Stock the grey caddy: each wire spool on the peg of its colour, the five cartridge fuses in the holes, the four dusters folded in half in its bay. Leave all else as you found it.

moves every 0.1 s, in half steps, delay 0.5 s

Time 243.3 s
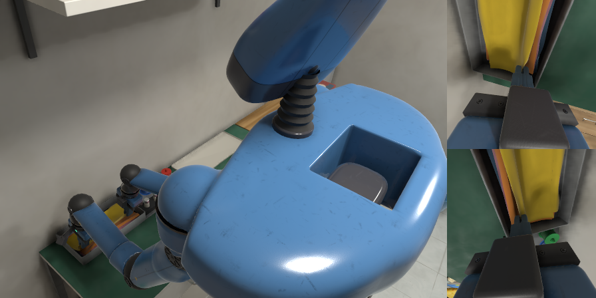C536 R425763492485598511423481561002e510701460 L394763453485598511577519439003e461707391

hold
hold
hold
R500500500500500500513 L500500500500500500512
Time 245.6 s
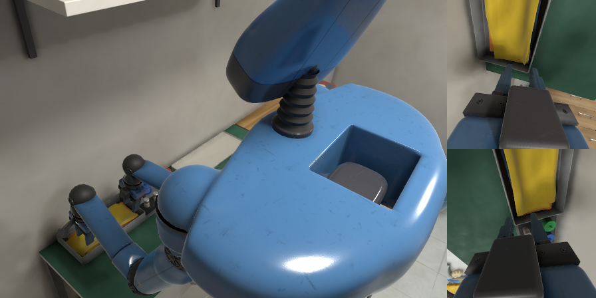C536 R430748488484598512423480560045e515705457 L399748449483598512577521439045e465710388

R542476480508500510500 L529476462508500510500
R542480482506500508505 L528480464506500508506
R533486486505500505500 L522486473505500505500
R521492489503500503500 L515492481
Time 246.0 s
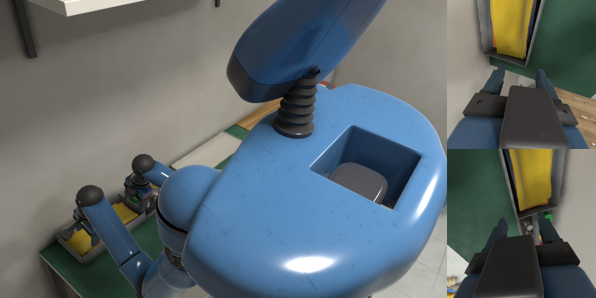C536 R436740484476595518425470559073e522710453 L404740444476595518575530441073e471714382

R512496495 L507496489
R505500497 L503500495500500500500
hold
hold
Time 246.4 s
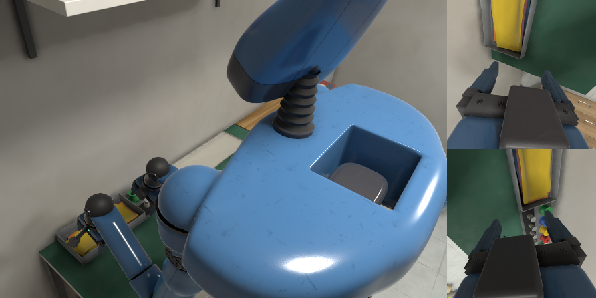C536 R445735480469592523427461557094e533715449 L410735436469592524572539443094e480718374

hold
hold
hold
hold
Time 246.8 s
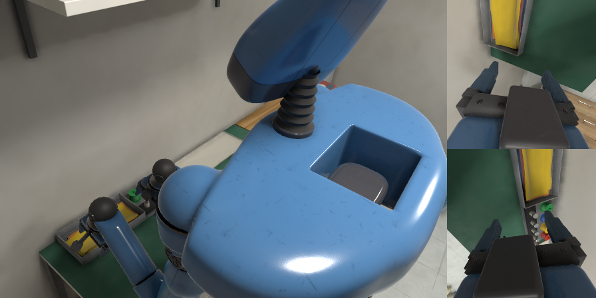C536 R448734479468591525428459556094e536716448 L412734433468591525572540443094e482719371

hold
hold
hold
hold
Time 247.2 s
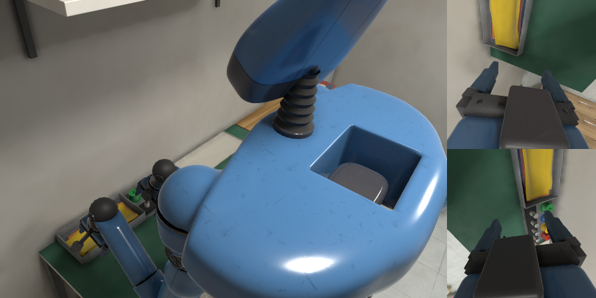C536 R448734478468591525428460556094e536716448 L412734433468591525572541443094e482719371

hold
hold
hold
hold
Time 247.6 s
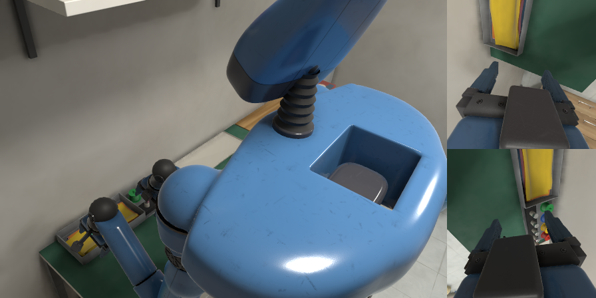C536 R448734479468591525428460556094e536716448 L412734433468591525572540443094e482719371

done
